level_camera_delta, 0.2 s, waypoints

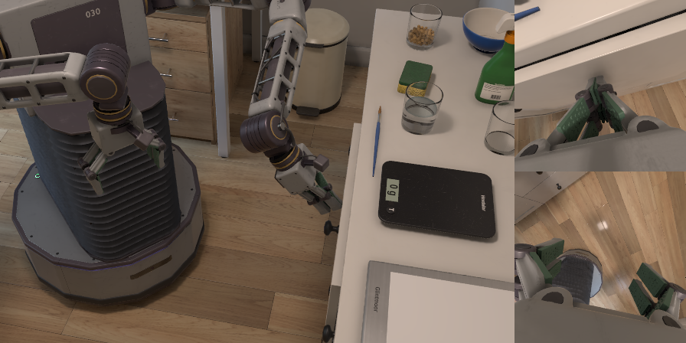R -245 850 832, 0 100 0, -83 0 -55, 112. L 154 1013 898, 60 79 -12, -20 1 -98, 0. Camera 1739, 0 71 70, 100 0 0

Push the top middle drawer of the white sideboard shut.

R500500500 L524500496500500500500
